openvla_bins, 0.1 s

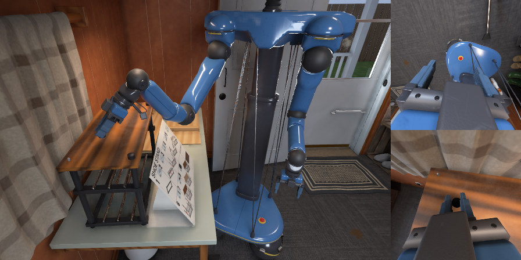R -330 6 764, -62 77 13, -41 -46 79, 23. L 464 317 1114, 1 86 50, -95 -16 28, 94. Base. Camera 1549, -1 -86 -50

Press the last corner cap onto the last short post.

124 131 122 128 128 128 0 128 128 128 128 128 128 255 128 128 128
